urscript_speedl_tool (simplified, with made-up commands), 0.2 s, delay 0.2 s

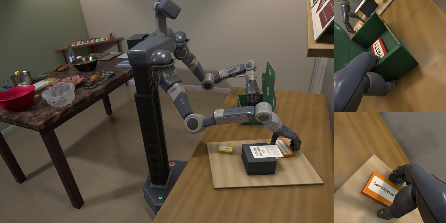R 454 723 868, 0 100 0, 100 0 6, 77, tips 15 1 125, 21 93 126, 4 93 125, -13 94 122, -28 95 107. L 447 735 1335, 4 100 -5, 21 4 98, 6, tips 16 -41 124, 21 -62 125, 4 -61 125, -13 -62 121, -28 -63 109. Base. Camera 752, -5 48 87, 99 11 0

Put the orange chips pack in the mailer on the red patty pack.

right: speedl(in_tool([0.000, 0.000, 0.000, 0.00, 0.00, 0.00]), a=5)
right: rq_move(80)
right: set_thumb([0.000, 0.007, 0.000])
right: set_index([0.000, -0.019, 0.000])
right: set_middle([0.000, -0.021, 0.000])
right: set_ring([0.000, -0.021, 0.000])
right: set_little([0.000, -0.031, 0.002])
left: speedl(in_tool([0.000, 0.000, 0.000, 0.00, 0.00, 0.00]), a=5)
left: rq_move(255)
left: set_thumb([0.000, 0.000, 0.000])
left: set_index([0.000, 0.000, 0.000])
left: set_middle([0.000, 0.000, 0.000])
left: set_ring([0.000, 0.000, 0.000])
left: set_little([0.000, 0.000, 0.000])
set_base([0.000, 0.000, 0.00])
